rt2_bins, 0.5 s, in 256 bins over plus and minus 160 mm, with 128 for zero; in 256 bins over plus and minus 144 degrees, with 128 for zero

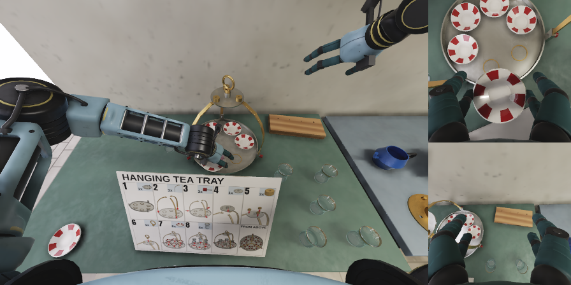R 580 -332 410, 65 0 -76, 0 -100 0, 108, tips 19 -62 131, 19 62 131, -19 58 131, -19 -58 131. L 462 -4 118, 38 -17 -91, -43 -90 -1, 108, tips 18 62 131, 19 -62 131, -19 -53 133, -19 53 133. Base. Head 0 52. Camera 129 -2 633, 61 0 -79, 0 -100 0

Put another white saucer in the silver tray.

0 128 128 128 128 128 128 8 128 128 128 128 128 128 128 128 128 128 128 128 164 129 96 128 128 128 9 128 128 128 128 128 128 128 128 128 128 128 128 128 128 128 128 128
